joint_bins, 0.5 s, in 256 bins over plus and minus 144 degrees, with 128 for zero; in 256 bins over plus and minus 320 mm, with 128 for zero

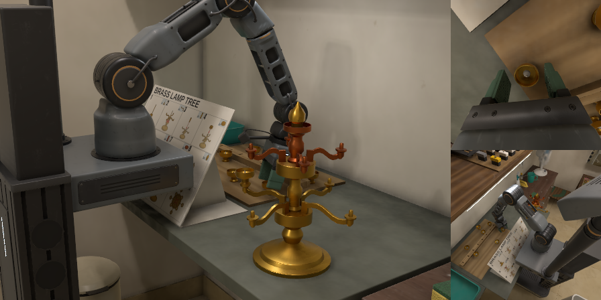R joints 9 49 106 4 40 7, 444 -48 48, -25 9 -96, 33 94 0, 62. Torso joints 575. Base. Camera -419 -1150 533, 53 80 -28, 84 -55 1

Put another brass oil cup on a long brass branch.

128 129 127 128 127 128 59 128 128 128 128
